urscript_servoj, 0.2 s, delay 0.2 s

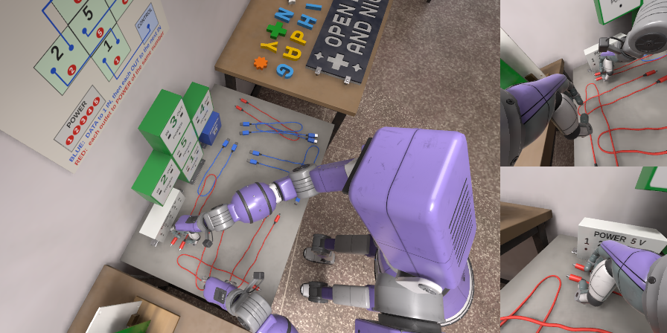R joints 56 8 -40 72 7 -48 66, 626 1 16, 17 44 -88, 96 -27 5, 11, tips 17 28 106, 18 66 107, 6 43 75, -10 40 66. L joints 37 30 -28 123 19 -79 40, 465 113 99, 3 -17 -99, -100 7 -4, 11, tips 17 -29 106, 17 -66 107, 6 -43 74, -10 -40 66. Torso joints 442. Base. Camera 369 98 1094, 6 -35 -93, -99 -15 -1
servoj([0.9798, 0.1478, -0.6989, 1.2498, 0.1152, -0.8311, 1.1487]) # right
rq_move(225) # right
set_thumb([0.017, 0.028, 0.106]) # right
set_index([0.018, 0.066, 0.107]) # right
set_middle([0.006, 0.043, 0.075]) # right
set_ring([-0.010, 0.040, 0.066]) # right
servoj([0.6498, 0.5312, -0.4885, 2.1511, 0.3302, -1.3752, 0.6943]) # left
rq_move(226) # left
set_thumb([0.017, -0.029, 0.106]) # left
set_index([0.017, -0.066, 0.107]) # left
set_middle([0.006, -0.043, 0.074]) # left
set_ring([-0.010, -0.040, 0.066]) # left
set_torso([0.442])
set_base([0.000, 0.000, 0.0000])

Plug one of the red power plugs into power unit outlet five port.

servoj([0.9651, 0.1067, -0.7030, 1.1641, 0.0653, -0.7501, 1.1660]) # right
rq_move(223) # right
set_index([0.017, 0.066, 0.107]) # right
set_ring([-0.010, 0.040, 0.065]) # right
servoj([0.6514, 0.5310, -0.4877, 2.1472, 0.3327, -1.3730, 0.6928]) # left
rq_move(223) # left
set_thumb([0.017, -0.028, 0.106]) # left
set_base([0.000, 0.000, 0.0001])
